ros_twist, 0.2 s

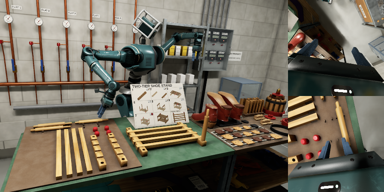R 97 -590 81, -28 -34 -90, -77 63 0, 37. L 390 334 418, 0 0 -100, 0 100 0, 110. Base. Camera 935 -1474 578, -48 83 -28, 85 52 7

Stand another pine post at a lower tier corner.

right_twist: {linear: {x: -0.171, y: -0.053, z: -0.016}, angular: {x: -0.35, y: 0.25, z: 0.14}}
right_gripper: {position: 0.037}
left_twist: {linear: {x: 0.000, y: 0.000, z: 0.000}, angular: {x: 0.00, y: 0.00, z: 0.00}}
left_gripper: {position: 0.110}
cmd_vel: {linear: {x: 0.000, y: 0.000}, angular: {z: 0.00}}
